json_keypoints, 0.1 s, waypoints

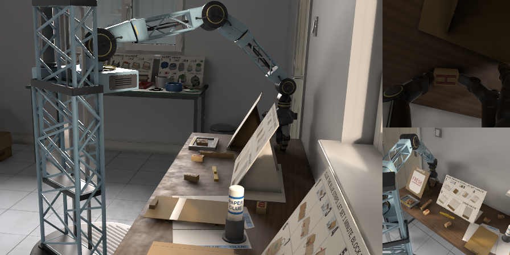R 749 -470 28, 0 0 -100, 64 77 0, 44, tips 0 -35 175, 30 107 170, 0 32 177, -30 107 170. Base. Camera -985 -1571 581, 69 68 -23, 70 -71 2
{"arm": {"points": [748.9, -469.5, 147.7, 728.7, -494.1, 27.6, 769.9, -444.9, 27.8], "thumb": [0.0, -35.2, 175.4], "index": [30.3, 106.7, 170.3], "middle": [0.0, 32.2, 177.4], "ring": [-30.3, 106.7, 170.3]}, "base": [0.0, 0.0, 0.000]}

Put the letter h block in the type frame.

{"arm": {"points": [752.7, -474.1, 182.9, 737.2, -493.5, 62.9, 769.1, -454.7, 63.0], "thumb": [0.0, -20.5, 171.5], "index": [30.3, 98.7, 175.3], "middle": [0.0, 10.3, 171.3], "ring": [-30.3, 98.7, 175.3]}}
